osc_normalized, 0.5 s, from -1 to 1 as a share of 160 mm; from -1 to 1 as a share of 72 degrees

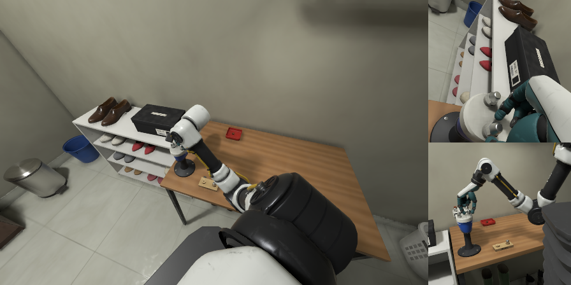R 461 -287 210, 1 -1 -100, 100 5 1, 13, tips 15 27 124, 15 67 125, 7 43 71, -9 41 64, -22 40 57. Base. Head -47 45. Camera 55 -63 687, 47 -51 -72, -73 -68 1

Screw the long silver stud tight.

[-0.004, -0.001, -0.001, -0.005, 0.004, 0.653, 0.83, -0.001, 0.020, 0.006, 0.001, -0.024, 0.000, 0.002, 0.004, 0.014, 0.000, -0.001, 0.009, 0.005, -0.006, 0.013, 0.000, 0.000, 0.000, 0.000, 0.000]
